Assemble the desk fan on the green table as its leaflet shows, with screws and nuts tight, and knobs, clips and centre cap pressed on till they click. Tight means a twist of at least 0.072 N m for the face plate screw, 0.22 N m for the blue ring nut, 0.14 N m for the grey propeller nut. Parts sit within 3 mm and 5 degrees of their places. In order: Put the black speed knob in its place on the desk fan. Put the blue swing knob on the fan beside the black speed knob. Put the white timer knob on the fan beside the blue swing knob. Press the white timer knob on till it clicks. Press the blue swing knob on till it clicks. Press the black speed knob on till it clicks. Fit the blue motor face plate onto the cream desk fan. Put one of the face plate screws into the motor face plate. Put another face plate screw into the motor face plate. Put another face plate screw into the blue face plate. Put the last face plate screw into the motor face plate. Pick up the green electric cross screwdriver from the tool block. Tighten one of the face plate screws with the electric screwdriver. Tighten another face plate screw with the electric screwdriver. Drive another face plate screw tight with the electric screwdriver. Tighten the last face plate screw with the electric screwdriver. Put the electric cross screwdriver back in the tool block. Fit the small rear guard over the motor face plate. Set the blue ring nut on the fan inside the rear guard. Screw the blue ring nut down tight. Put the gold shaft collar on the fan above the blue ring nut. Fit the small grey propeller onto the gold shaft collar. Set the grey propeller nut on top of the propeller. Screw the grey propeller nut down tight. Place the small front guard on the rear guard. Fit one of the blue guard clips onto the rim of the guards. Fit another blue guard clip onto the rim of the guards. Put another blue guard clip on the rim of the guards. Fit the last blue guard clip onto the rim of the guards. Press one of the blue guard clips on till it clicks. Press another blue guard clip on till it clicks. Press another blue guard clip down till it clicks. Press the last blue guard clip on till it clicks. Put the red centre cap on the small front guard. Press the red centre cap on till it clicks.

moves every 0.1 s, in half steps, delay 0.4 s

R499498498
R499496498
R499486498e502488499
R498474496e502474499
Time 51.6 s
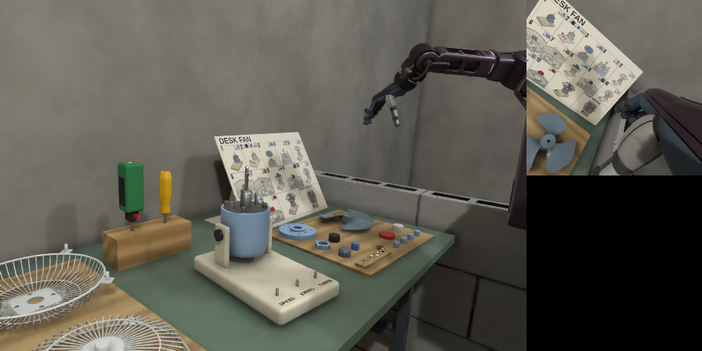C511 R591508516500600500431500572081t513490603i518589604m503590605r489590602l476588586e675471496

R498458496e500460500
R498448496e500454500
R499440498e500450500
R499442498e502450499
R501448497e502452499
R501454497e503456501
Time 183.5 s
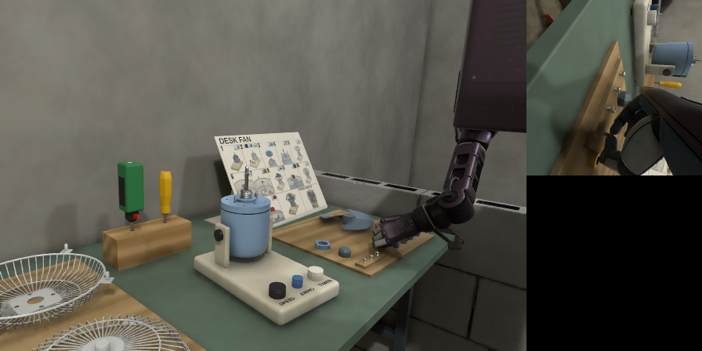C511 R581583463471569566408500460000t516530590i516547592m505537557r491534551l482534546e643503481

R501502497
R501502497
R501502497
hold
R501500497
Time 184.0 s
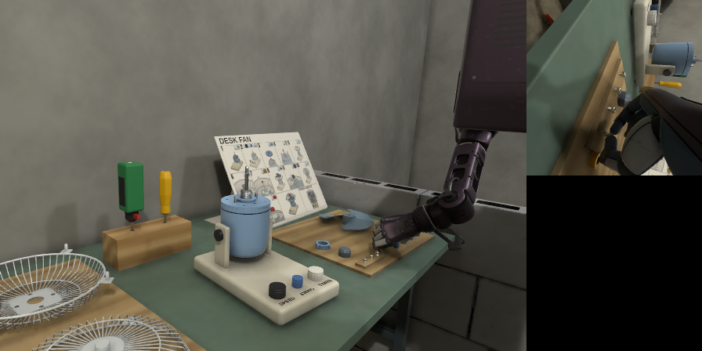C511 R581583463471569566408500460000t516530590i516547592m505537557r491534551l482534546e643503481

hold
R499500498
hold
hold
R499500498
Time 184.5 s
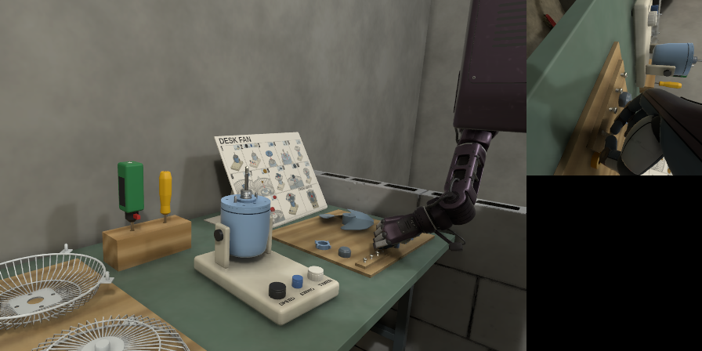C511 R582583462471569566408500460000t516530590i516547592m505537557r491534551l482534546e643503481

R498502496
hold
R498502496
R500502496t500502499i500497499l500499500
hold
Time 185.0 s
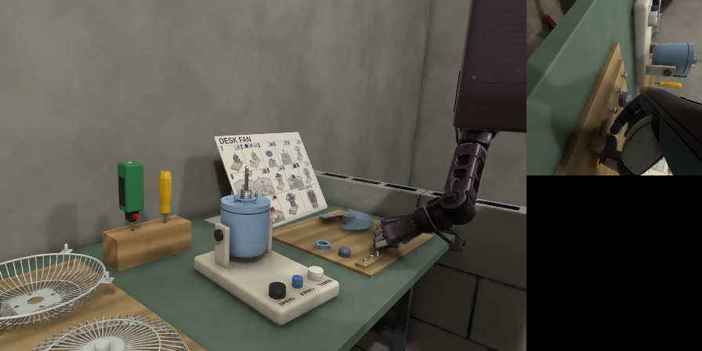C511 R582584462471569566408500460000t516530590i516547592m505537557r491534551l482534546e643503481

R498502496
hold
hold
hold
hold
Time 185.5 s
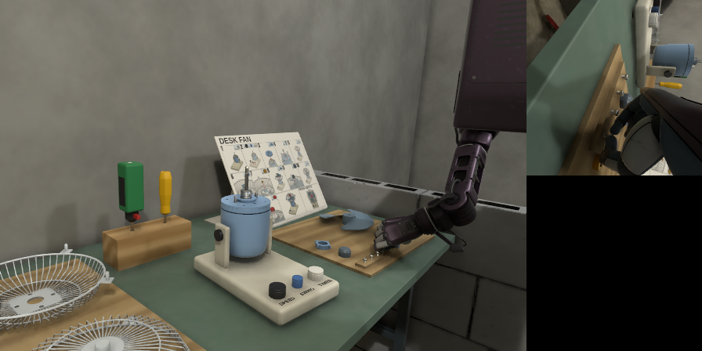C511 R582584462471569566408500460000t515530590i515547592m505537557r491534551l482533546e642504480

hold
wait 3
R502500499
hold
hold
R501500497
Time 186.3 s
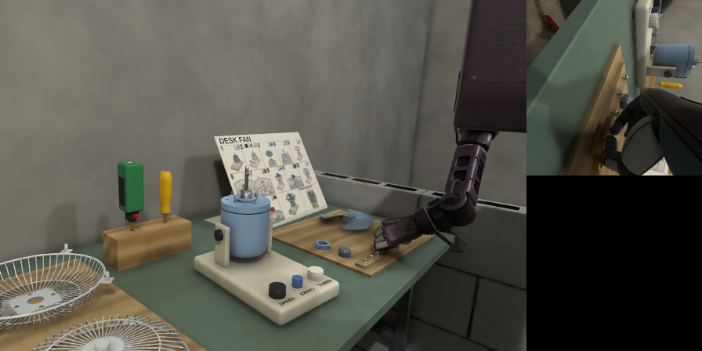C511 R582584461471569566408500460000t515530590i515546592m505537557r491534551l482533546e642504480

hold
hold
hold
Rt499502499i500499499
Rt500501500i500499500
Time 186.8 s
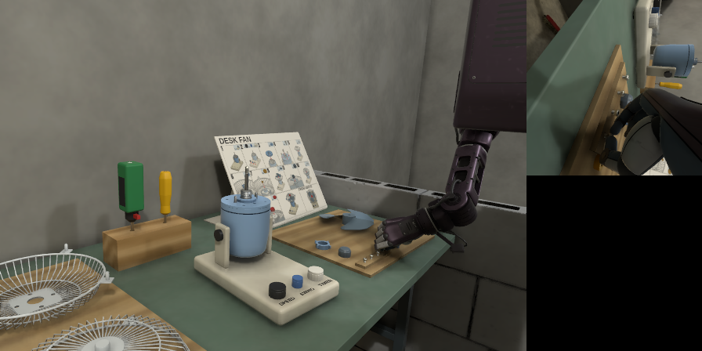C511 R582584461471569566408500460000t515530590i515546592m505537557r491534551l482533546e643504480

Rt500498500i500502500
Rt500495500i499504500
Rt500491501i499511499m500500501r500500501l500500501
Rt500494500m500499503r500500502
Ri499506500m500500504l500500502
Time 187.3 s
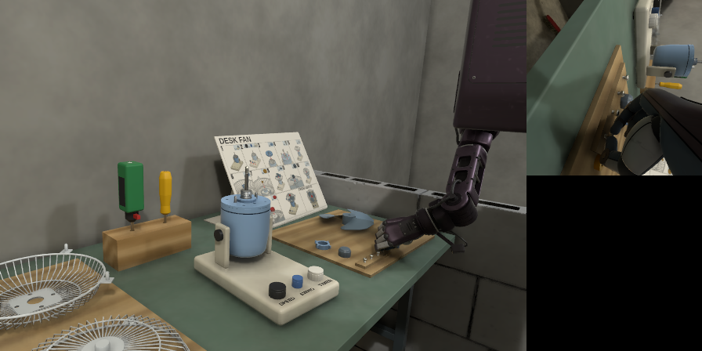C511 R582584461471569566408500460000t515529590i515547592m505537557r491534551l482533546e643504480

Rt500499500m500500504r500500502l500500502
Rt499500500r500500502
Rl501500501
Rl501500501
Rr500500501
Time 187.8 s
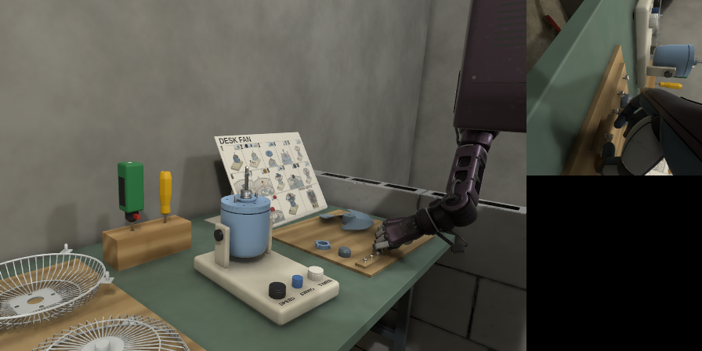C511 R582584461471569566408500460012t515522590i514557592m505536561r491534553l481533548e643504480

Rl500500501
hold
R497498499
hold
R497492499
R499482498
R499470498
R500460500
R500460500
R498466501
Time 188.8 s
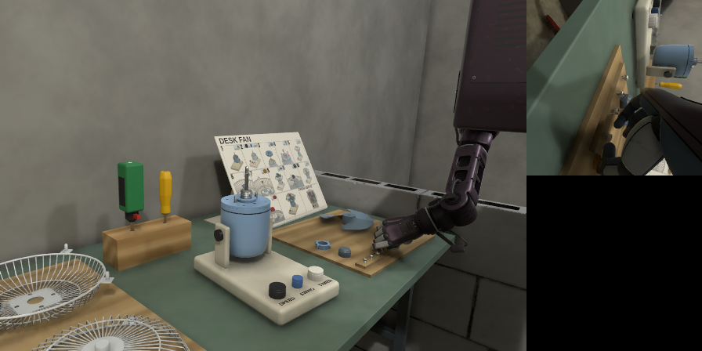C511 R582583461471569566408500460012t514522590i514557592m505536562r491534555l482533550e643503480

R497476499
hold
hold
hold
R499500498495502498500t500504500i500496500
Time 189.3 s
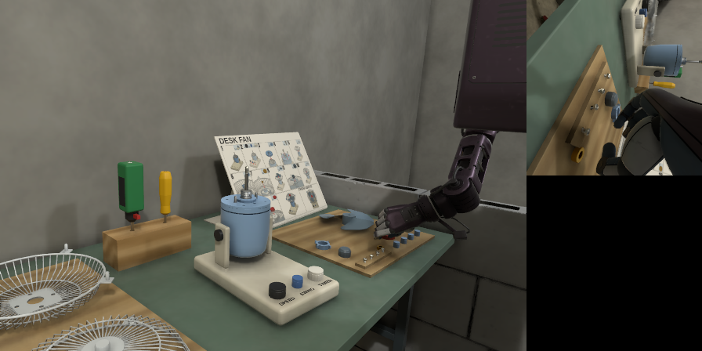C511 R582575461471569566408500460012t514522590i514557592m505536562r491534555l482533550e647498482

R499498498488506497500t500502500i500498499
R497498499478510494500t500503500i500496500
R498500501471514493500t500500499i500499499
R496502502466516491500t500501500i500498500
R496502502464518491500
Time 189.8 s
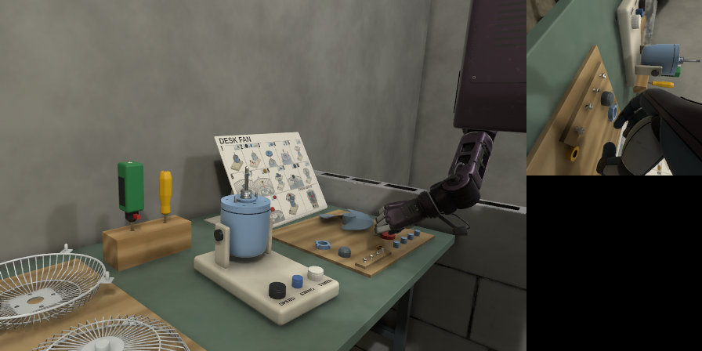C511 R582574461473572564408500462009t514524590i514555592m505536562r491534555l482533550e647497482

R498502501464516491500
R498502501464516491500i500499500
R498504501464516491500i500500501
R496504502464518491500i500498500m500500499r500500499e497482508
R498504501466516491500i500501500m500500501r500499500
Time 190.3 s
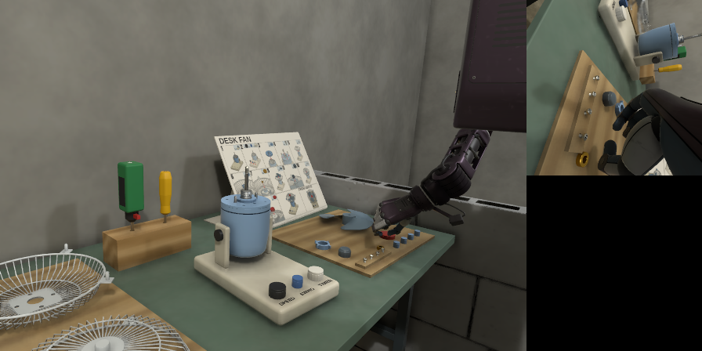C511 R582575461485588545403497474007t514525590i515553591m505536562r491534555l482533550e648493483

R498502501468514492500i500500499
R498504501471512493500i500501500m500500501
R498508501475512493500
R498518501483508496500
R498524501492504497500
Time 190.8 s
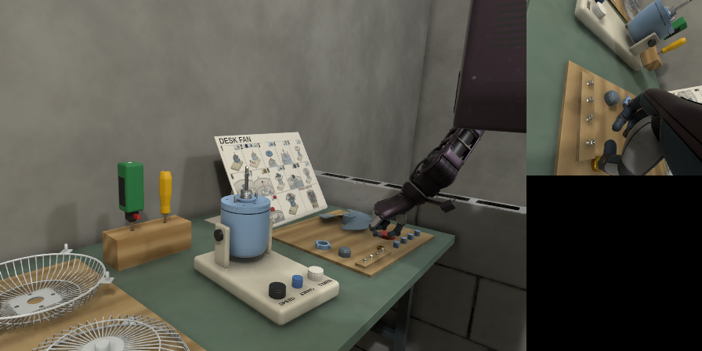C511 R583576461496598520401498488007t514526590i515553592m505536562r491534555l482533550e648489485

R499520498
hold
R499502498500500500500
hold
hold
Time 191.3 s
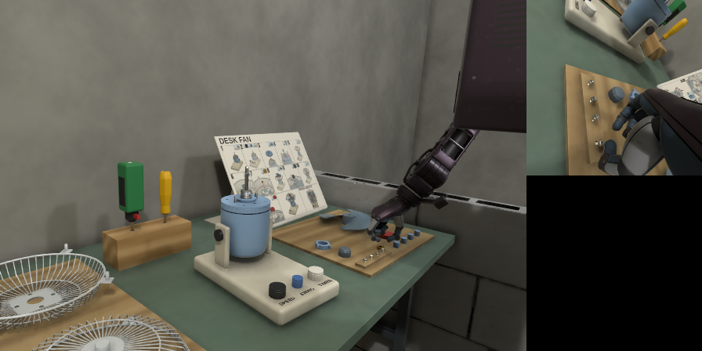C511 R582580461500600507400500494007t514526590i515553592m505536563r491533555l482533550e646490485

R500502500
R500506500
R498510501
R496512502
R497512503
R499512503
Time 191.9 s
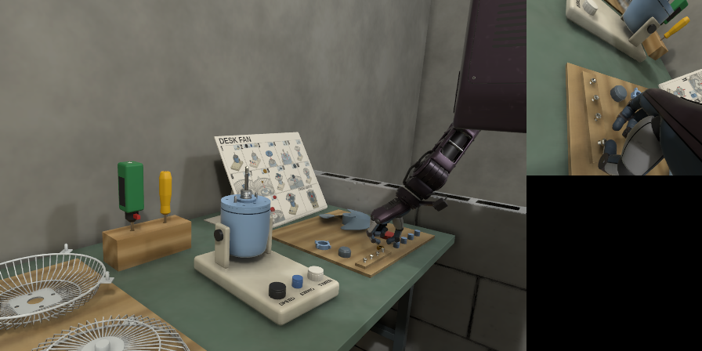C511 R583581461500600507400500494007t514526590i515553592m505536563r491533555l482533550e646490485

R501512502
R500512500
R498512501
R497512499
R499510498
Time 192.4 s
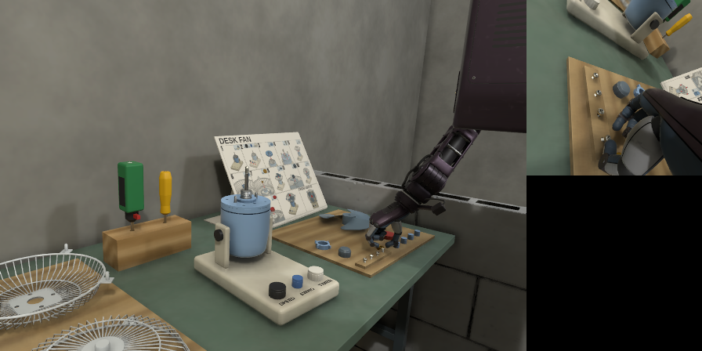C511 R582584462500600507400500494007t514526590i515553592m505536563r491533555l482533550e646492485

R499506498
R499498498
hold
hold
hold
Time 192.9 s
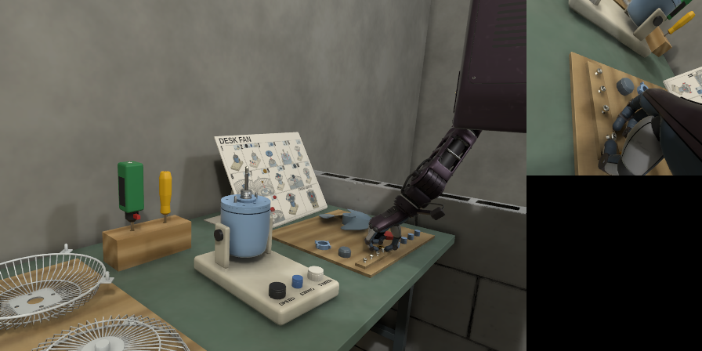C511 R582586462500600507400500494007t514526590i515553591m505536563r491533555l482533550e645494484

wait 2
Rt500505500i500495500
hold
Ri501495500
Ri501495500
Rt501497500i501495500
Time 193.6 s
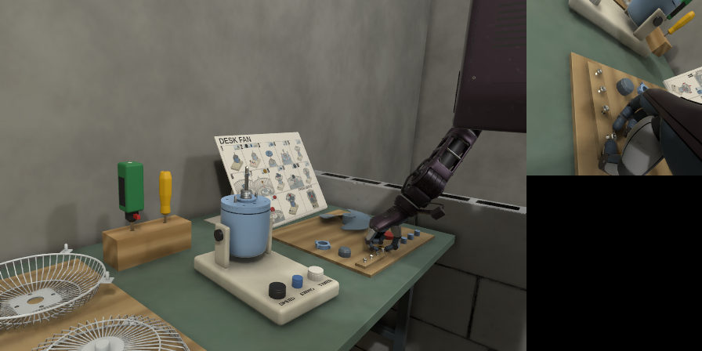C511 R582586462500600507400500494006t514526590i515552592m505536563r491533555l482533550e645494484

Rt501499499i500499499m500500499
Rm500500498r500501499l501500499
Rt500504499i500499499r500501498
Rm500500498l501500498
R499496498t500502500m500500498r500500498
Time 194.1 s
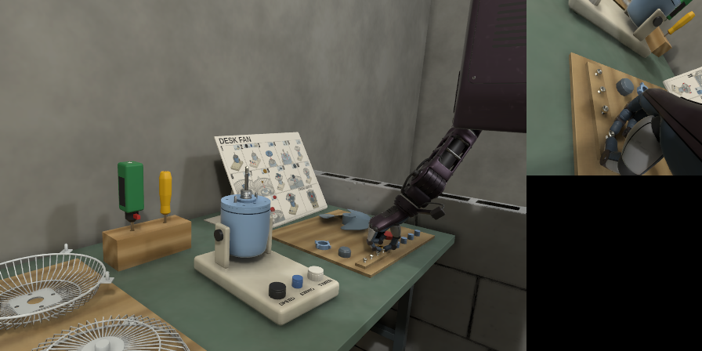C511 R582586462500600507400500494001t515528591i516546592m505536562r491533555l482533550e645494484

R499494498i500498499l500500499
hold
hold
Ri500499500
hold
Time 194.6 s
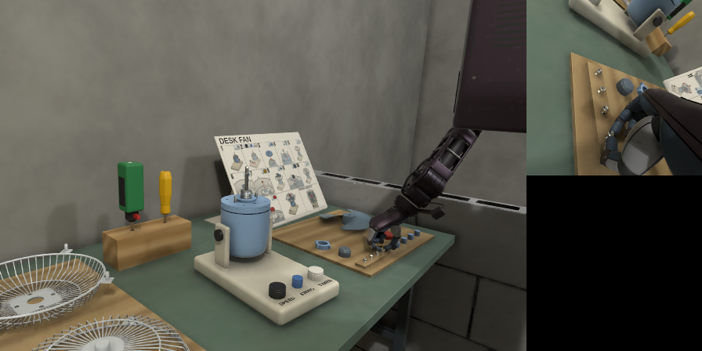C511 R582586462500600507400500494000t515530590i516546591m506536559r491534553l482533548e645493484

hold
R499496498t500502499
R499490498
R499486498
R500484500t500501500i500499500
R500482500
R497480499t500504501i500497500m500500503r500500503l500499503
hold
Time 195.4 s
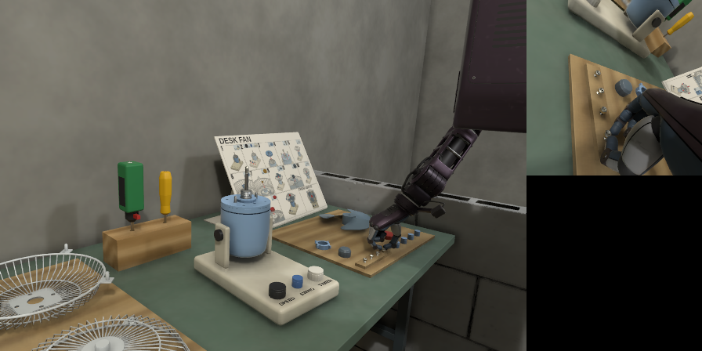C511 R582584461500600507400500494000t515531590i516545591m506536559r491534553l482533548e646492485

R499494498t500504501l500500502
Rt500501499
Rt500501498i500497498m500500499r500500499l501500499
hold
Rt500498500i500502499
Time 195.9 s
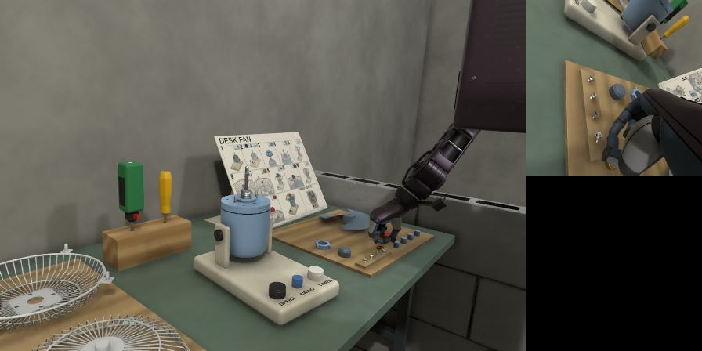C511 R582581462500600507400500494000t514534591i516544592m506536561r492534555l482532550e647490485

Rt500494500i499507500m500500501r500500501
Rt501493501i499510500l500500501
Rt500494500
hold
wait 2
R500500496500502500500
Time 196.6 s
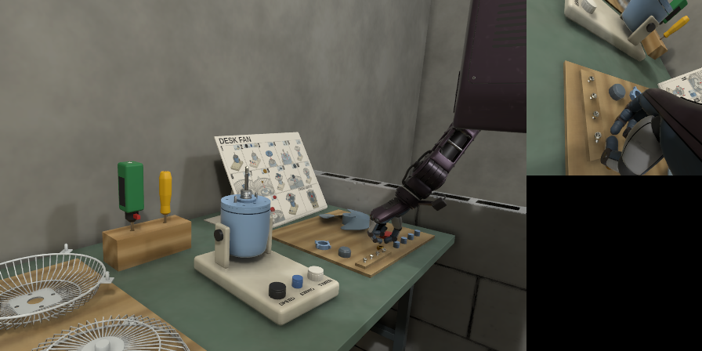C511 R582581462500600507400500494003t515528590i515550591m506536562r492534555l482533550e647490485

R501500487500508500500
R501502482500512500500
R501508487
R499512494
R499516498
R499516498
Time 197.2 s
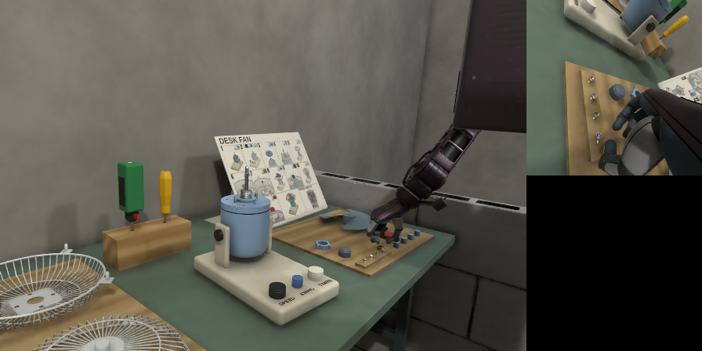C511 R583581460500600507400500497006t514526590i515553591m506536562r492534556l482533550e647491484

R499514498
R497510499
R498508501
hold
R499502498
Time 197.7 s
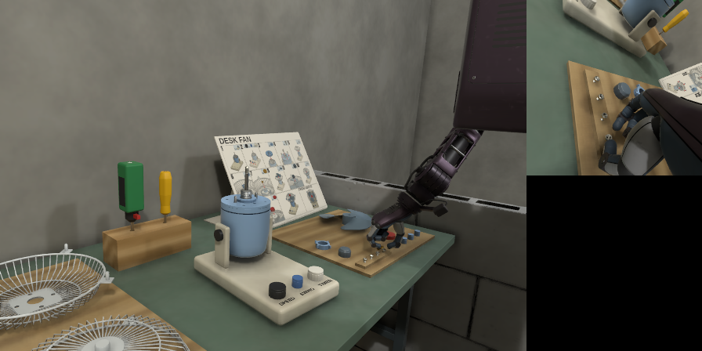C511 R583584459500600507400500499006t514526590i515553591m506536562r492534556l482533550e646494484

hold
hold
R499500498
hold
hold
R499500498
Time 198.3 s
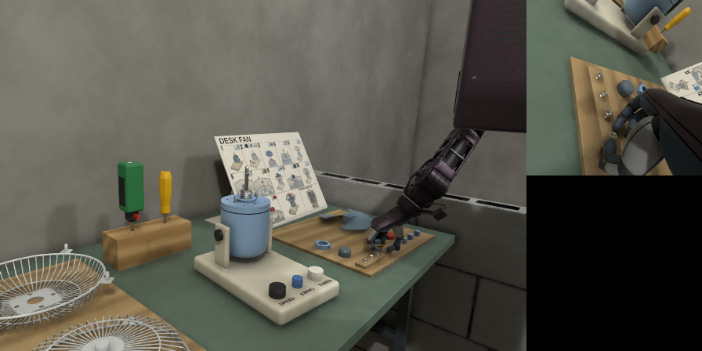C511 R583586459500600507400500499006t514526590i515553591m506536562r492534556l482533550e646495484

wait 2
Rt500504500i500497500
Rt500505500i500495500
hold
Ri500495500
Rt500499500i500495500
Ri500499499r500500499l500500499
Rm500500499r500500498l500500498
Rt501503499i500499499m500500498
Rr500500498l500501498
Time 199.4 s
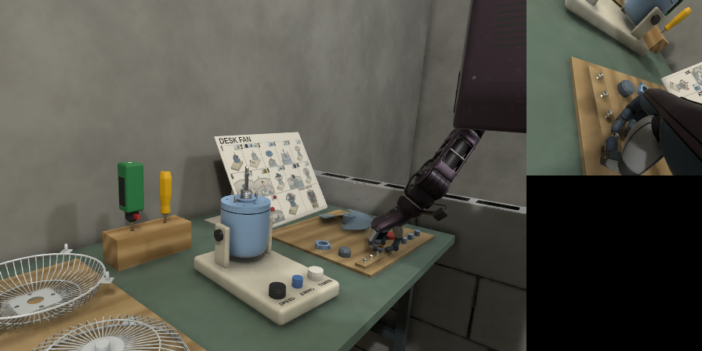C511 R583586459500600507400500499000t514530590i515548592m506536562r492534556l482533550e646495484

Ri500497500
Rm500500499
Rt500501500
hold
R498500501
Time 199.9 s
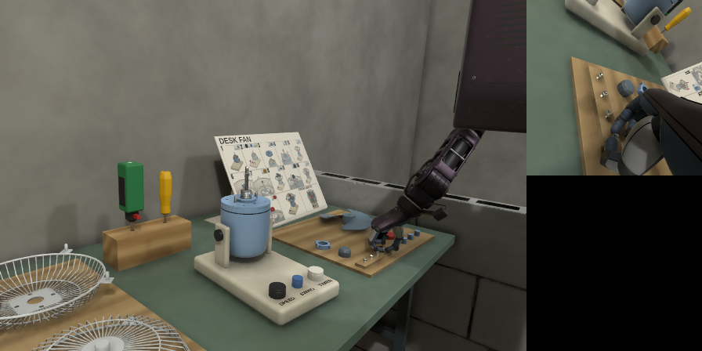C511 R583586459500600507400500499000t515530590i515547592m506536560r492534553l482533548e646495484

R498502501
R499502503
hold
hold
hold
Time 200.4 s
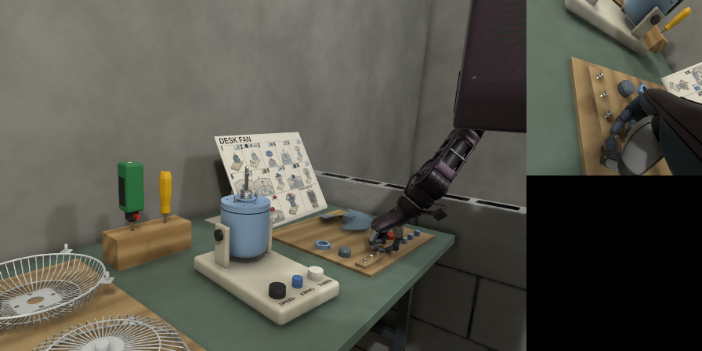C511 R583586460500600507400500499000t515529591i515547592m506536559r492534553l482534548e646495484

Ri500499499
Rt500501500i500499500
Rt500498500i500502500
Rt500496500i499504500
Rt500495500i499505500
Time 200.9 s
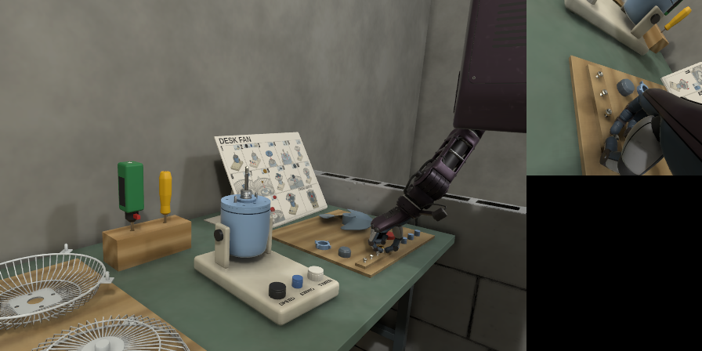C511 R583586460500600507400500499000t514529591i515546592m506536559r492534553l482534548e646495484

Rt500497500i499505500
Rt500499500m500500502r500500501l500500501
Rt500501500r500500502
R498500501m499500502l500499502
hold
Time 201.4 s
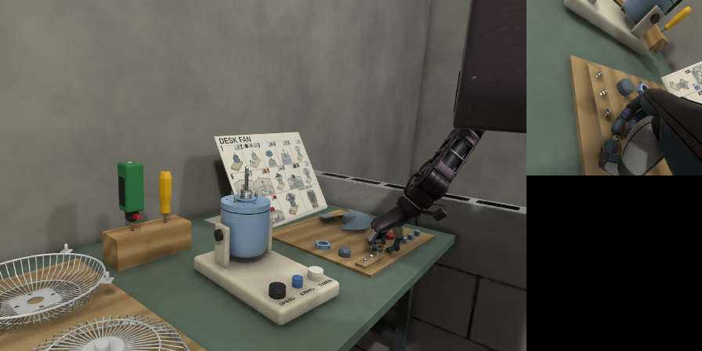C511 R583586460500600507400500499006t514525591i515552592m506536559r492534553l482534548e646495484

R497500503m500500501r500500501
R500500504l501500501
R500500504
hold
hold
hold
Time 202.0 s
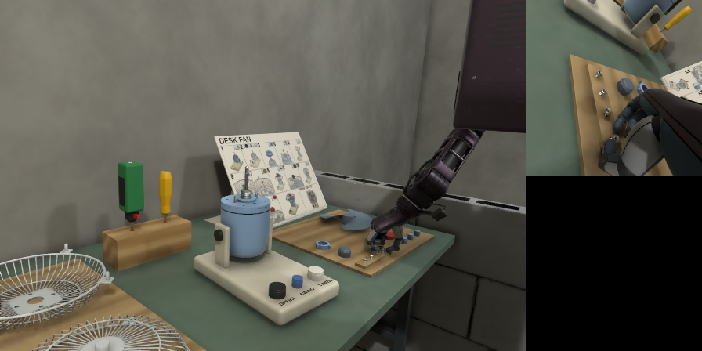C511 R583586460500600507400500499006t514526591i515553592m505536562r492534555l482533550e646495484

R498500501
hold
hold
Ri500499500
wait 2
Rt500504500i501495500
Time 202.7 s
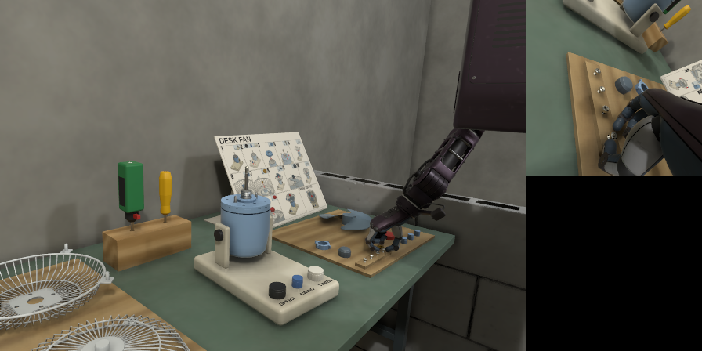C511 R583586461500600507400500499006t514526591i515552592m506536562r492534555l482533550e646494484

hold
Rt500504500i501495500
Rt500503500i500495500
Rt500500499i500498499
Rm500500499r500500498l500500499
Rm500500498l500500498
Rt500502499i500498500
Ri500498500m500500498r500501498
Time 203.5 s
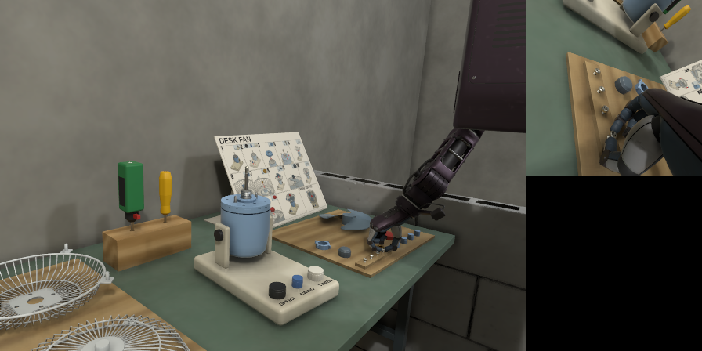C511 R583586461500600507400500499000t514529591i515547592m506536562r492534555l482533550e646494484

hold
Rt501502499l500501499
hold
hold
R499496498
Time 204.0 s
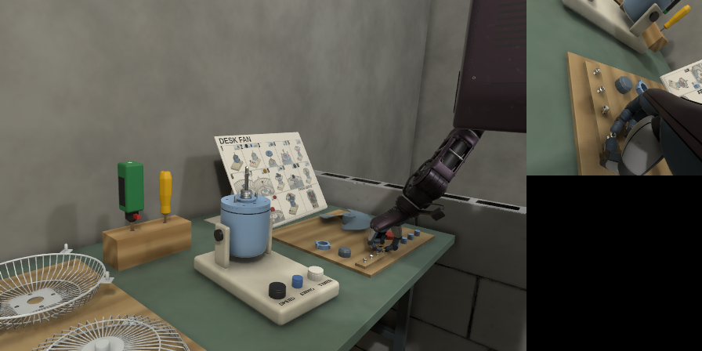C511 R583586461500600507400500499000t514529590i515547592m506536560r492534553l482533548e646494484

R499494498
hold
hold
hold
hold
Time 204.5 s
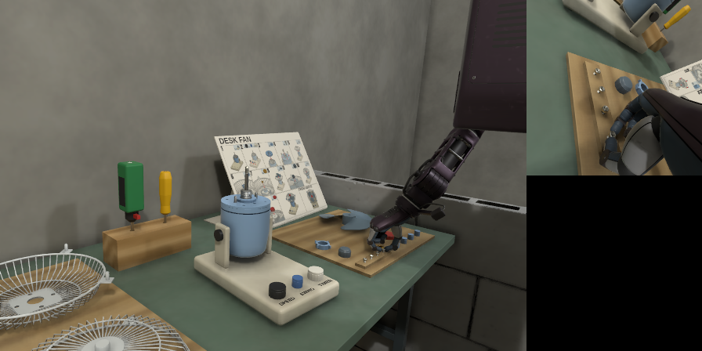C511 R583586461500600507400500499000t515529590i515547592m506536559r492535552l482534547e646494484

hold
hold
hold
hold
hold
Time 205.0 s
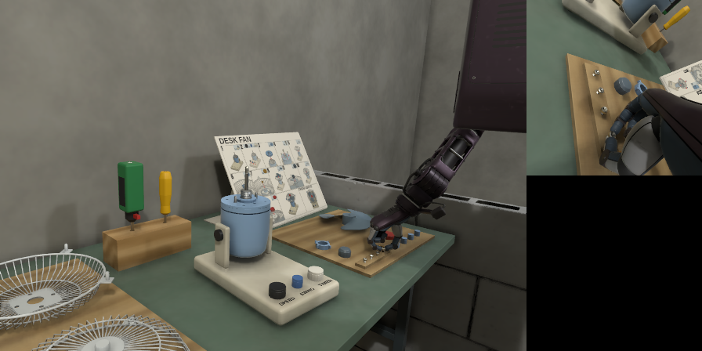C511 R583585461500600507400500499000t515529590i515547592m506536559r492535552l482534547e646494484

hold
R499498498
hold
hold
hold
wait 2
